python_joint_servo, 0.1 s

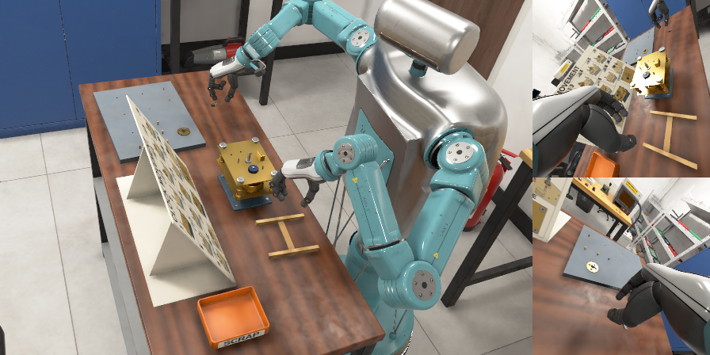R joints 58 85 -52 133 50 -75 73, 445 -376 945, 2 2 -100, 93 -36 1, 11, tips 15 27 124, 16 64 126, 6 43 74. L joints 66 43 -35 135 70 -97 31, 415 144 1032, 0 0 -100, -76 65 0, 36, tips 15 -21 124, 24 -72 125, 6 -72 125. Torso joints 265. Base. Camera 839 916 1892, -30 -67 -68, -94 30 12
right.servo_j([1.006, 1.481, -0.914, 2.314, 0.866, -1.310, 1.280])
right.gripper.move(0.011)
right.move_thumb(0.015, 0.027, 0.124)
right.move_index(0.016, 0.064, 0.126)
right.move_middle(0.006, 0.043, 0.074)
left.servo_j([1.151, 0.756, -0.618, 2.354, 1.225, -1.698, 0.544])
left.gripper.move(0.036)
left.move_thumb(0.015, -0.021, 0.124)
left.move_index(0.024, -0.072, 0.125)
left.move_middle(0.006, -0.072, 0.125)
torso.move(0.265)
base.move(0.000, 0.000, 0.000)

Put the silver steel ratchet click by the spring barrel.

right.servo_j([0.966, 1.528, -0.925, 2.231, 0.842, -1.325, 1.387])
right.gripper.move(0.009)
right.move_thumb(0.014, 0.027, 0.124)
right.move_index(0.016, 0.063, 0.126)
right.move_middle(0.007, 0.043, 0.074)
left.servo_j([1.152, 0.756, -0.619, 2.353, 1.225, -1.699, 0.543])
left.gripper.move(0.037)
